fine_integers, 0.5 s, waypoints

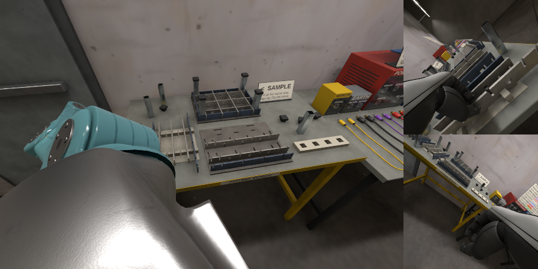R 462 -317 225, 0 1 -100, 50 87 1, 13, tips 15 33 124, 21 61 125, 5 60 125. L 22 688 47, 13 -4 -99, -94 31 -13, 0, tips 15 -39 124, 21 -53 126, 3 -54 125. Base. Head 62 44. Camera 80 72 607, 34 63 -70, 88 -48 0
46150,-31744,22544,8136,30316,101,1320,1525,3253,12437,2087,6117,12528,465,6030,12496,2246,68814,4694,-17924,24774,-1653,0,1481,-3854,12420,2089,-5311,12585,342,-5366,12497,0,0,0,10749,7689

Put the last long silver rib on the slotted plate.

46155,-31754,22529,8137,30318,102,1271,1453,3284,12454,2024,6059,12531,467,6035,12493,2287,68803,4766,-17908,24780,-1669,737,1471,-3312,12459,2232,-5577,12741,342,-5658,12503,3,5,-1,10740,7689
